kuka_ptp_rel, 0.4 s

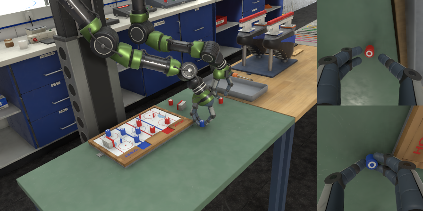R joints -49 23 46 -28 -39 -133, 458 165 25, -5 -2 -100, -94 -33 6, 11, tips 0 -14 145, 12 15 146, -12 13 146. L joints 22 -9 90 -31 -58 -122, 388 395 47, -2 -5 -100, 36 93 -6, 31, tips 0 25 145, 12 -23 147, -12 -24 146. Torso joints 759. Base. Camera 1179 -686 693, -68 58 -46, 68 72 -10

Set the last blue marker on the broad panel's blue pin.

R: PTP_REL {A1 0.93, A2 -12.61, A3 24.36, A4 0.26, A5 -14.15, A6 2.51}
R: GRIP(0.0)
R: SET_index({index_x 0.0, index_y -1.2, index_z -0.2})
L: PTP_REL {A1 -0.03, A2 -0.04, A3 0.07, A4 -0.02, A5 -0.02, A6 0.03}
